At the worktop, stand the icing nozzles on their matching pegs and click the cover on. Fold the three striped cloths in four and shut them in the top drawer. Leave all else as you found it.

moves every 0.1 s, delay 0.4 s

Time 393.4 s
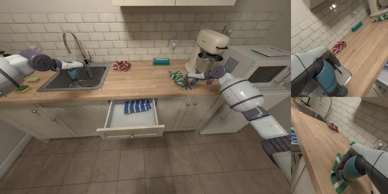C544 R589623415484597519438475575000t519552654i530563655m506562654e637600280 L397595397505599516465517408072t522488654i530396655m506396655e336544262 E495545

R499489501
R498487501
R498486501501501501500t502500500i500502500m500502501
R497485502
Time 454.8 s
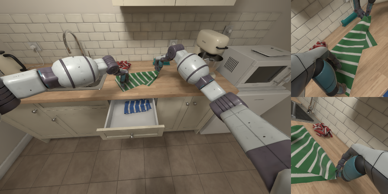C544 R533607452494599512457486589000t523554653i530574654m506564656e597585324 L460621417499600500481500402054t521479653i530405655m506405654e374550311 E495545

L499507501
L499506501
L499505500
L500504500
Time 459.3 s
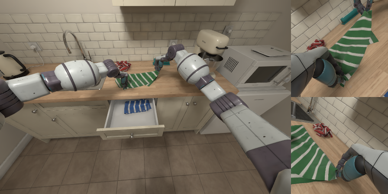C544 R533607451494599512457486589000t523554653i530574654m506564656e597585324 L459626418500600500481500402000t520454654i530438655m506438653e374552310 E495545

R500493499501500501500 L498486501501502500500
R500491500502499501500 L496483502502503499500
R500489500502498501500 L495481504503504499500
R500486499502498501500 L494478505504505499500e493491494
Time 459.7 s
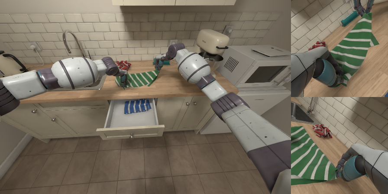C544 R533604451494599514457485589000t523554653i530574654m506564656e598585323 L459620418501600502479502402000t520454654i530438655m506438653e372550310 E495545

R499484499502499502500 L493476507505505499500e493489495
R499484500503499502500 L491475509504504498500
R499485499502498501500e505495501 L490476510503504498500
R499480500502498501500e505492501 L490471512504505498500
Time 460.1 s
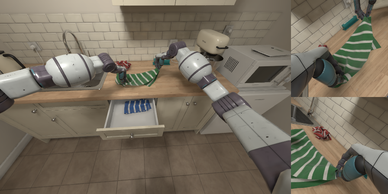C544 R533600450492598516455482588000t523554653i530574654m506564656e599584323 L458613419502600505475505403000t520454654i530438655m506438653e370547308 E495545

R499479500502499502500e503493501 L489472512504505499500
R498481499502499502500 L488475511504505499500
R498480500503498501500 L489472512505504498500
R498480499503498501500 L489473511504504498500
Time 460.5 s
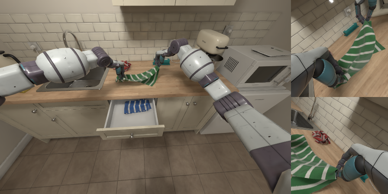C544 R532593450490598519454478586000t523554653i530574654m506564656e601583323 L455604423504599510469511405000t520454654i530438655m506438653e368544306 E495545

R498481499502498502500 L491475510504504499500
R498481500502499502500 L492475510504504498500e498492498
R498482500503499502500 L492476510504503498500
R497481500503498502500 L492476509505503498500
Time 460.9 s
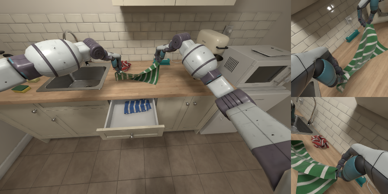C544 R531584450488596523452474584000t523554653i530574654m506564656e602580324 L450590429508598517463519409000t520454654i530438655m506438653e366540305 E495545

R498481499503498502500 L492477509505503498500
R497479500503499502500 L491475510504503497500
R496479500502499502500 L492475510504503497500
R495479500502498502500 L492476510505503498500
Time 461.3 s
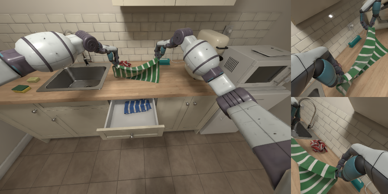C544 R530576450484595527452469582000t523554653i530574654m506564656e602578325 L446580434511597522458525413000t520454654i530438655m506438653e365538304 E495545

R495479500503498501500 L492476509505502498500e500494501
R496479500503499501500 L492476509504502498500
R496478500503499502500 L492475509504503498500
R496480501503499502500 L493478509504503498500
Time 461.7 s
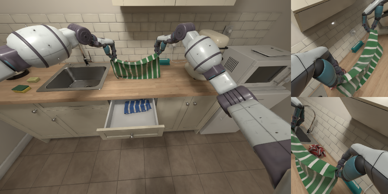C544 R529567450481594530451465580000t523554653i530574654m506564656e601576326 L443569438516595527455532416000t520454654i530438655m506438653e365537304 E495545

R496483501502499502500 L494481509504502498500
R497486501502499501500 L495486507503502498500
R498489500501499501500 L496490505
R498494500 L498494503
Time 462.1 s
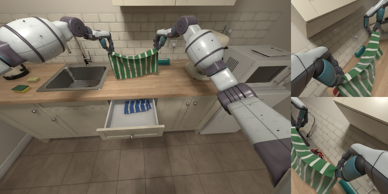C544 R527559451479592533450461577000t523554653i530574654m506564656e601574327 L441560442519593532453537420000t520454654i530438655m506438653e365536304 E495545

L500497501501500500500
hold
hold
hold
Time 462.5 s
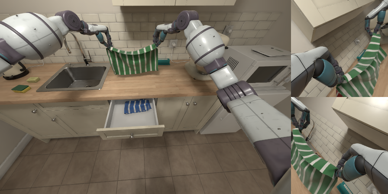C544 R525552451477591535450458575000t523554653i530574654m506564656e600571328 L438553445523591535452542423000t520454654i530438655m506438653e366536305 E495545

hold
hold
hold
hold
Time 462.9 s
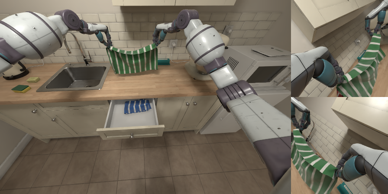C544 R525552451477591535450458575000t523554653i530574654m506564656e599571328 L438553445523591536452542423000t520454654i530438655m506438653e366536305 E495545

hold
R500501508 L499501508
R500501517 L497502517e512498511
R500503525 L496503525500499500500
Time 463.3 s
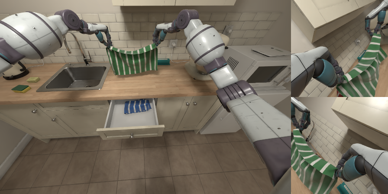C544 R525552451477591535450458575000t523554653i530574654m506564656e599571328 L438553445523591536452542423000t520454654i530438655m506438653e366536305 E495545

R500505529501500500500 L496503528
R501505526 L497506525500499500500
R501504521 L497505521500498500500
R501504516 L497504515501498501500
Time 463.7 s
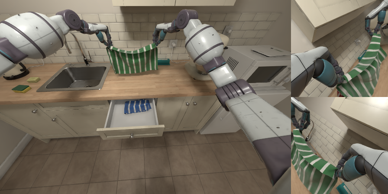C544 R525552456477591535450458575000t523554653i530574654m506564656e596569331 L438553450523591536452542423000t520454654i530438655m506438653e371536309 E495545

R500504511 L498503510
R501506506 L498505505500499501500
R500506501500500499500 L500506501
R500507495499500499500e506502498 L502507495499498501500
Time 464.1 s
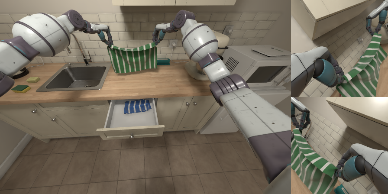C544 R526555465476591535449458575000t523554653i530574654m506564656e591566333 L437555459523591535453542422000t520454654i530438655m506438653e377537314 E495545

R501507489499500499500 L501507489
R502508483499500499500 L501507483498499501500
R502509479498500499500 L501508479498500501500e483496487
R502509477498500499500 L503508478498500501500
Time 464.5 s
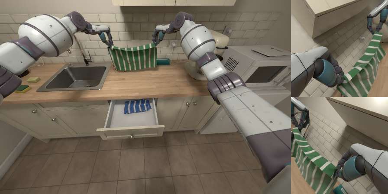C544 R526557468477591535449458575000t523554653i530574654m506564656e589566334 L436558462521591536454541421000t520454654i530438655m506438653e379537315 E495545

R503510477497500498500 L502509477498500501500
R501511478 L503512478497500501500
R501512480497500499500 L502512479497499501500
R502513481497500499500 L501512481497499501500
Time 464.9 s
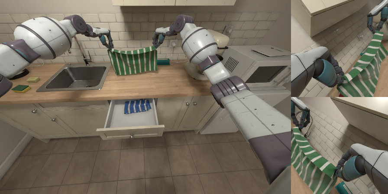C544 R526561461479592533449461576000t523554653i530574654m506564656e595571330 L437561454519592534455539420000t520454654i530438655m506438653e372536310 E495545

R502514481497500498500 L502513481497500501500
R502515482497500498500 L502515482497500501500
R501516482497500499500 L502515482497500501500e491500491
R502516482497500499500 L502516482497500501500e490499489
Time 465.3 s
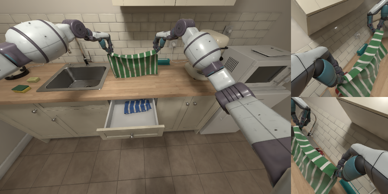C544 R527565452480593531448464577000t523554653i530574654m506564656e600575327 L437565446517593532455536418000t520454654i530438655m506438653e367537306 E495545

R502516482497500498500 L502515483498500501500
R501510489 L501510489
R500503497 L500504496499500500500
hold
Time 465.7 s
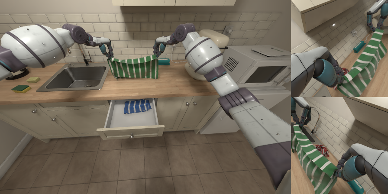C544 R528572443483595527448468579000t523554653i530574654m506564656e606580322 L438572437515595528455531417000t520454654i530438655m506438653e361537301 E495545

hold
L500500500
hold
R500500499
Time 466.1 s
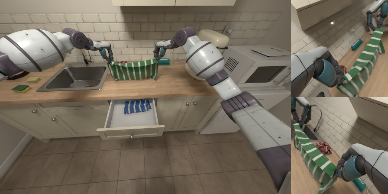C544 R528575439484595525447470580000t523554653i530574654m506564656e607581321 L438576433514595526455530416000t520454654i530438655m506438653e360538299 E495545

L500499499
L500499500
hold
hold
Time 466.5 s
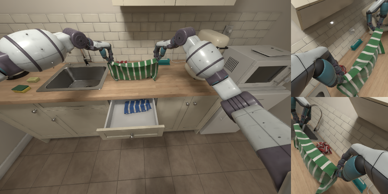C544 R528575439484596525447470580000t523554653i530574654m506564656e607581321 L438576433514595526455530416000t520454654i530438655m506438653e360538299 E495545

hold
R501507492499500500500 L501507492499500501500
R501514485498500499500 L502515485498500501500
R502519481498500498500 L502519481497500501500
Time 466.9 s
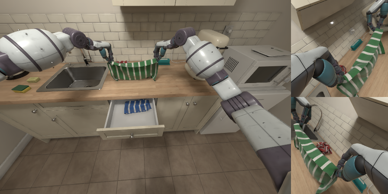C544 R528576439484596525447470580000t523554653i530574654m506564656e607581321 L438576433514595526455530416000t520454654i530438655m506438653e360538299 E495545

R501517481498501498500 L502517481497500501500
R501518481497501498500 L502518481497499501500
R502517482497500499500 L502518482497499502500
R502518482497500499500e511505490 L501517482497499502500e494500492
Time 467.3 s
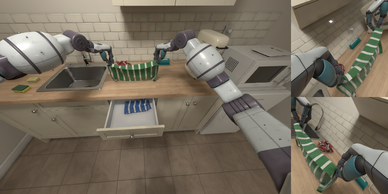C544 R528580434485596523447473580000t523554653i530574654m506564656e610584318 L439580428513596524454527415000t520454654i530438655m506438653e358539297 E495545

R501518482497500498500 L502517482497500501500e493499491
R502518482497500498500 L502517482497500501500
R501518482497500498500 L502518482496499501500
R501518482497501498500 L502518482496499501500
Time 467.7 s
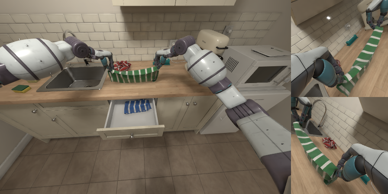C544 R529588426487597520447477582000t523554653i530574654m506564656e614588313 L439588420510597520455523414000t520454654i530438655m506438653e355541293 E495545

R501518482497501498500 L502518482497499502500
R502517483497500498500 L502518482497500502500
R502517483496500498500 L502517482497500502500
R501517483496500498500 L502517483497499501500
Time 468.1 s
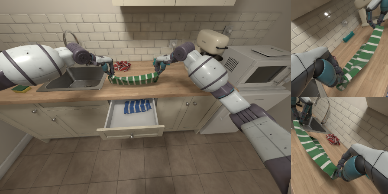C544 R529596418491598516447481583000t523554653i530574654m506564656e617591309 L440595412509598516455518412000t520454654i530438655m506438653e352542290 E495545

R501517483497500498500 L502516483496499501500
R501516483497500498500 L502516484496499501500
R502514483 L502515484497500501500e497499496
R501514483497500499500 L502515484498500502500e497499496
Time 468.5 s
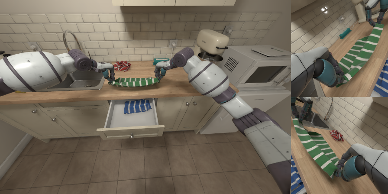C544 R530602412493599512447486584000t523554653i530574654m506564656e620592306 L440602405506599513455514412000t520454654i530438655m506438653e351544288 E495545

R501514484497500499500 L502513484498500501500
R501512485497500498500 L501513485497500501500
R501513485 L501513485497500501500
R501512486498500499500 L502512487497500501500
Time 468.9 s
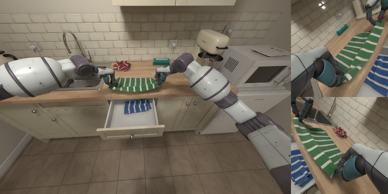C544 R530610403495600508447491584000t523554653i530574654m506564656e623595301 L441609397504600508456509411000t520454654i530438655m506438653e349545286 E495545

R502509487498500499500 L501510488498500501500
R501507490498500499500 L501507491
R500505493 L501506493499500501500
R500503497
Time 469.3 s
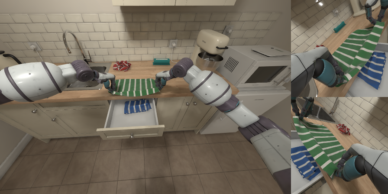C544 R531614398497600506447494585000t523554653i530574654m506564656e625597298 L441614391503600505456506410000t520454654i530438655m506438653e348546284 E495545

hold
hold
hold
hold
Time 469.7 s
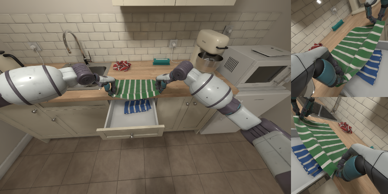C544 R531617394498600504447496585000t523554653i530574654m506564656e626598296 L442617388501600503456504410000t520454654i530438655m506438653e347547283 E495545

hold
hold
L500501500
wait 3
Rt500509496i500496499m500496497 Lt502486496i500508497m500499500
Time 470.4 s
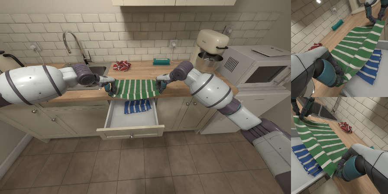C544 R531617394498600503447496585000t523554653i530574654m506564656e626598296 L442617388501600503456503410000t520454654i530438655m506438653e347547283 E495545

Rt499493499i500505500m500509499 Lt502501499i500489502m500487502
Rt499475501i500516501m500519500 Lt501518499i500477501m500476501
Rt498469501i500519501m500524500 Lt501524499i499472501m500471501
Rt499474501m500517499 Lt500523500i500475498
Rm500513499 Lt500512500
Li500494499
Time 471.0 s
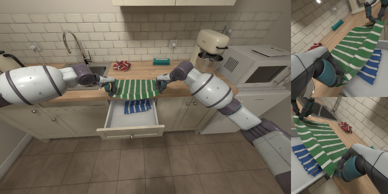C544 R531617394498600503447496585000t523553652i530575654m506566655e626598296 L442617388501600503456503410000t520454654i530437655m505435654e347547283 E495545

Rt500499500
hold
Lt500499500
hold
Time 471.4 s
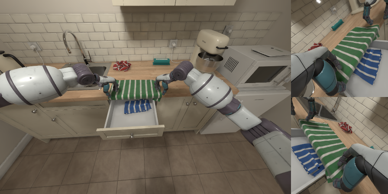C544 R531617394498600503447496585049t521523653i530593655m506591654e626598296 L442617388501600503456503410051t521478653i530407655m505407655e347547283 E495545

hold
R500494500500502500500 L500495501500498500500
R500488500500504500500 L499489501500496499500
R499482502500506500500 L500483502500494499500
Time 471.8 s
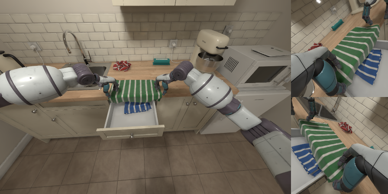C544 R531617394498600503447496585051t521522653i530593655m506594654e626598296 L442617388501600503456503410051t521478653i530406655m505407655e347547283 E495545

R498481503499507499500 L500482503500493500500
R497482504499510499500 L501482506500491501500
R495485506499512499500 L501484509499489500500e506490510
R490488508499513499500 L503487511499488500500e509491514
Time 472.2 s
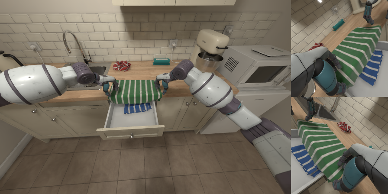C544 R531614394498600504450496587051t521522653i530593655m506594654e625597297 L441614388502600503460504409051t521478653i530406655m505407655e347546283 E495545

R486488510499513499500 L505488513499488501500
R484491511499512499500 L506491514498488501500
R483492511499511499500 L507493515499490500500
R485495509499508499500e481496516 L506496513499492500500
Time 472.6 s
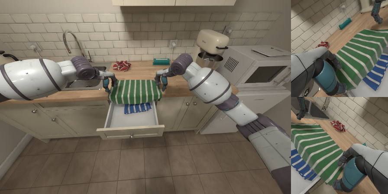C544 R530607396499600502462497592051t521522653i530593655m506594654e622596301 L442608390502600503471503404051t521478653i530406655m505407655e349544285 E495545

R488497507499506499500e486496511 L505498509500494501500
L502498504500497501500
L501499501
hold
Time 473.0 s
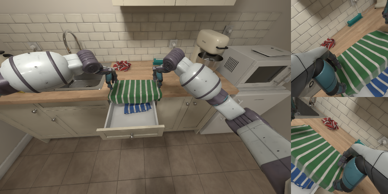C544 R523603400500600500481500598051t521522653i530593655m506594654e611595311 L444604396501600500489501401051t521478653i530406655m505407655e355542293 E495545

hold
hold
hold
R498507505500501500500 L499507505500499500500
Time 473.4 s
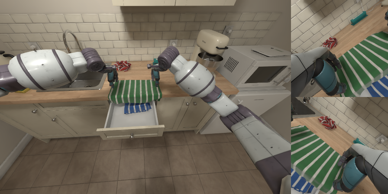C544 R521603402500600499484501599051t521522653i530593655m506594654e609594312 L445603398500600500493500400051t521478653i530406655m505407655e356542295 E495545

R496515510 L498515509
R494523514500502500500 L498523513500498500500
R495526515501502501500 L498526516
R496527512501502501500 L499526514500498500500
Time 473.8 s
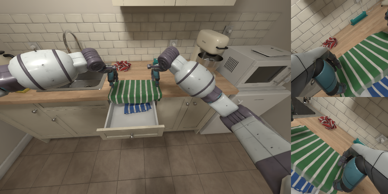C544 R521603403500600500485500599051t521522653i530593655m506594654e609595313 L445604399500600500493500400051t521478653i530406655m505407655e356543295 E495545

R498525509501502500500 L498524509500498500500e506509506
R498521505501502500500 L499521506501498500500e504507504
R499520503 L500520504
R499517502 L500518502501499500500
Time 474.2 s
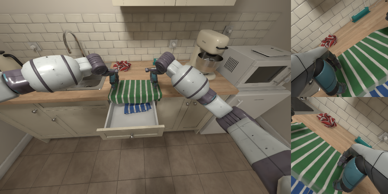C544 R519614408500600500487500599051t521522653i530593655m506594654e605598312 L444615404500600499496499400051t521478653i530406655m505407655e360548298 E495545

R500514501500501500500 L500514501
R500510500 L500510500
R500507500e502500498 L500508500
R500505500 L499505500
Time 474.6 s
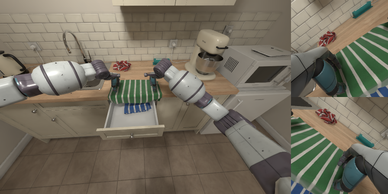C544 R518621410500600500489500599051t521522653i530593655m506594654e604601311 L444622406500600500498500400051t521478653i530406655m505407655e361550299 E495545

L500503500
L500503500
R500504500
hold
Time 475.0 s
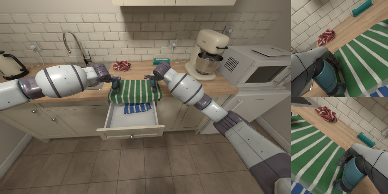C544 R518625411500600500490500599051t521522653i530593655m506594654e604602310 L444626407500600500498500400051t521478653i530406655m505407655e362553300 E495545

Lt501501501
Rt500503500i500498500m500499500 Lt501499501i500502500m500502500
Rt500506500i500495500m500495500 Lt500496500i500506500m500506500
Lt500495500
Rt500506500i500495500m500495500 Lt500494500i500506500m500506500
Rt500506500i500495500m500495500 Li500506500m500506500
Ri500495500 Lt500495500i500506500m500506500
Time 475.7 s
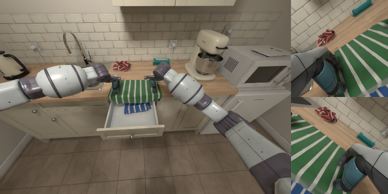C544 R518625411500600501490499599050t521523654i530593655m506594654e604603310 L444626407500600500498500400049t521477654i530407655m505407655e362553300 E495545

Rt500506499i500495500m500495500 Lt500495500i500506500m500506500
Rt500507499i500495500m500495500 Lt501494500i500506500m500506500
Ri500495500 Lt501494500i500506500m500506500
Rt500504500i500495500m500495500 Lt501493500i500506500m500506500
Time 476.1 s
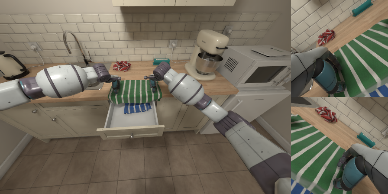C544 R518625410500600501490499599040t521527654i530588655m506588654e604603310 L444626407500600500498500400039t521473654i530414655m505414655e362553300 E495545

Rt500503500i500495500m500495500 Lt500493500i500506500m500506500
Rt500503500i500495500 Lt500493500i500506500m500506500
Rt500504500i500495500m500495500 Lt500493499i500507499m500506499
Rt500504500i500495500m500495500 Lt500493499i500507499m500506499
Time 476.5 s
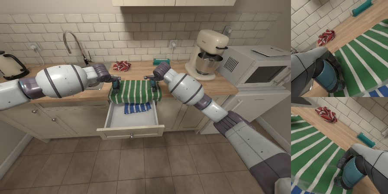C544 R518625411500600501490499599028t521533653i529583655m506582654e604602310 L444626407500600500498500400027t521469654i530421655m505422655e362553300 E495545

Rt500504500i500495500m500495500 Lt500493500i500506500m500506500
Rt500505500i500495500m500495500 Lt500495500i500504500
Rt500505500i500495500m500495500 Lt500495500i500505500m500505500
Rt500505500i500494500m500495500 Lt500494500i500506500m500506500
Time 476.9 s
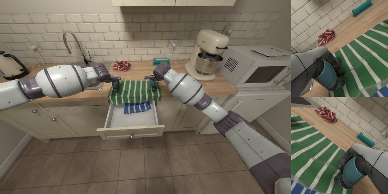C544 R518625411500600501490499599019t521537653i529576655m506576654e604603310 L444626407500600500498500400011t521461654i529430655m505430655e362553300 E495545

Rt500506500i500494500m500495500 Lt500494500
Rt500507499i500498499m500495500 Lt501493500
Rt501503499m500495500 Lt501492498i500506498m501503499
Rm500494500 Lt502485495i500510496m501504497
